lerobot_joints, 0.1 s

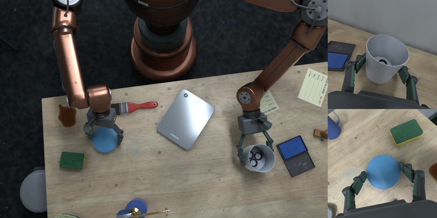R joints 101 0 -91 31 -87 55 -149, 724 246 35, 44 20 -87, 41 -91 0, 111. L joints 69 120 -120 115 -11 -45 140, 424 782 68, 57 66 -48, 76 -65 1, 97. Torso joints 386. Camera 643 500 1159, -14 -12 -98, -60 80 -1
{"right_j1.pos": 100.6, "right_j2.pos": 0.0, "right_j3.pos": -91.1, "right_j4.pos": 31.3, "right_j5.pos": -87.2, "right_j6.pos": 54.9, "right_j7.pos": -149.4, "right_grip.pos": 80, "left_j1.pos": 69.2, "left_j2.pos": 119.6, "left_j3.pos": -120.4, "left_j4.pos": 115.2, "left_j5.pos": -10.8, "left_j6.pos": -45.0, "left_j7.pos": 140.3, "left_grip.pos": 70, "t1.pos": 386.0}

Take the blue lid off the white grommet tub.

{"right_j1.pos": 99.4, "right_j2.pos": -0.8, "right_j3.pos": -91.5, "right_j4.pos": 30.6, "right_j5.pos": -87.7, "right_j6.pos": 53.9, "right_j7.pos": -149.5, "right_grip.pos": 72, "left_j1.pos": 67.9, "left_j2.pos": 116.7, "left_j3.pos": -122.9, "left_j4.pos": 111.7, "left_j5.pos": -14.8, "left_j6.pos": -44.8, "left_j7.pos": 146.2, "left_grip.pos": 67, "t1.pos": 386.0}
